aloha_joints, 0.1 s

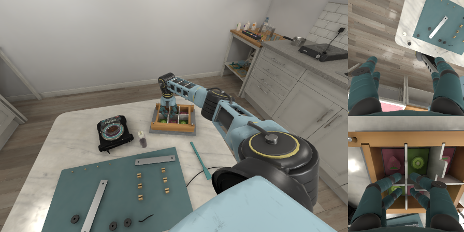R joints 60 42 -57 46 -114 83 -44, 567 -436 69, -1 0 -100, -73 -68 1, 16, tips 19 -16 131, 19 16 131, -19 16 131, -19 -16 131. L joints 169 69 -135 103 121 -115 109, 359 371 475, 0 0 -100, -19 -98 0, 112, tips 19 66 131, 19 -66 131, -19 -66 131, -19 66 131. Torso joints 811. Base. Head -43 46. Camera 113 -55 653, 51 -48 -71, -68 -73 0
[2.958, 1.200, -2.352, 1.790, 2.105, -2.016, 1.906, 1.00, 0.019, 0.066, 0.131, 0.019, -0.066, 0.131, -0.019, -0.066, 0.131, -0.019, 0.066, 0.131, 1.043, 0.736, -1.000, 0.795, -1.984, 1.446, -0.772, 0.14, 0.019, -0.016, 0.131, 0.019, 0.016, 0.131, -0.019, 0.016, 0.131, -0.019, -0.016, 0.131, 0.811, 0.000, 0.000, 0.000, -0.750, 0.795]

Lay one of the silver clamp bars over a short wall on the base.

[2.960, 1.201, -2.351, 1.791, 2.105, -2.017, 1.907, 1.00, 0.019, 0.066, 0.131, 0.019, -0.066, 0.131, -0.019, -0.066, 0.131, -0.019, 0.066, 0.131, 1.036, 0.838, -0.988, 1.023, -1.951, 1.528, -0.768, 0.41, 0.019, -0.030, 0.131, 0.019, 0.031, 0.131, -0.019, 0.031, 0.131, -0.019, -0.030, 0.131, 0.811, 0.000, 0.000, 0.000, -0.750, 0.794]
